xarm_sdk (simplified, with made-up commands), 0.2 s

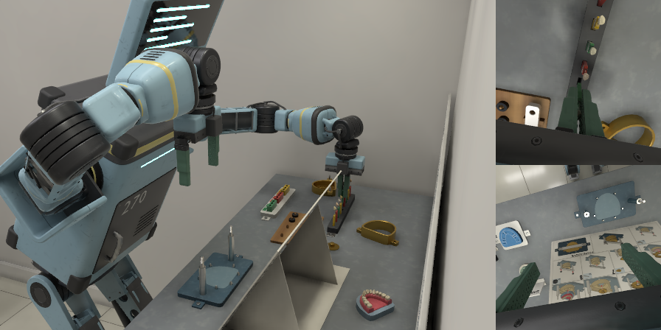R 339 -135 334, 0 0 -100, 0 100 0, 110. L 514 459 75, 0 1 -100, 100 2 0, 5. Base. Camera 795 -964 693, -36 86 -35, 92 39 0
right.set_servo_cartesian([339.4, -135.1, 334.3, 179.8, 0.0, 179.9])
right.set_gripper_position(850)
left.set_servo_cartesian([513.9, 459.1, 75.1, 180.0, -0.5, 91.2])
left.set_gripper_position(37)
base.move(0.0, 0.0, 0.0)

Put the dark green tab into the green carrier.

right.set_servo_cartesian([339.6, -134.9, 334.1, 179.8, 0.0, 179.9])
left.set_servo_cartesian([493.3, 449.8, 97.1, 180.1, -0.4, 91.2])
left.set_gripper_position(3)
